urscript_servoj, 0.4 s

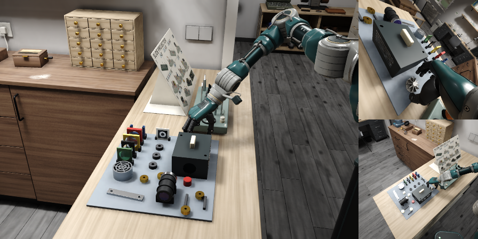R joints 85 123 -118 122 51 -27 35, 278 -483 45, 2 1 -100, 97 -26 1, 58, tips 15 10 124, 24 83 125, 6 83 125, -10 41 66, -21 39 59. Torso joints 772. Base. Camera 969 303 695, -53 -69 -49, -80 60 2
servoj([1.4798, 2.1412, -2.0578, 2.1248, 0.8892, -0.4634, 0.6115])
rq_move(101)
set_thumb([0.015, 0.010, 0.124])
set_index([0.024, 0.083, 0.125])
set_middle([0.006, 0.083, 0.125])
set_ring([-0.010, 0.041, 0.066])
set_little([-0.021, 0.039, 0.059])
set_torso([0.772])
set_base([0.000, 0.000, 0.0000])

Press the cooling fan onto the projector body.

servoj([1.5246, 2.1244, -2.1321, 2.1006, 0.8208, -0.4472, 0.6540])
set_ring([-0.010, 0.041, 0.065])
set_little([-0.021, 0.040, 0.059])
